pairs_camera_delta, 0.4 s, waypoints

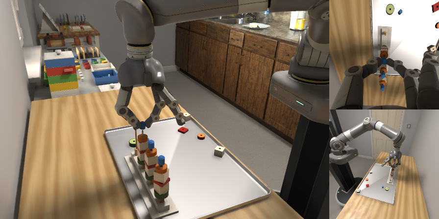R -59 31 703, -1 90 44, 93 -16 34, 9, tips 0 -17 175, 30 110 169, 0 15 178, -30 99 174. Base. Camera 519, 1 -90 -44

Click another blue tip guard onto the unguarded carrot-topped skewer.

position x=+0 y=+13 z=+7 rotation rx=-0.1 ry=-0.1 rz=-0.1 grip=-9 thumb thumb_x=+0 thumb_y=+22 thumb_z=-11 index index_x=+0 index_y=-2 index_z=+1 middle middle_x=+0 middle_y=-36 middle_z=-20 ring ring_x=+0 ring_y=-4 ring_z=+2 | base forward=+0 left=+0 turn_left=+0.0
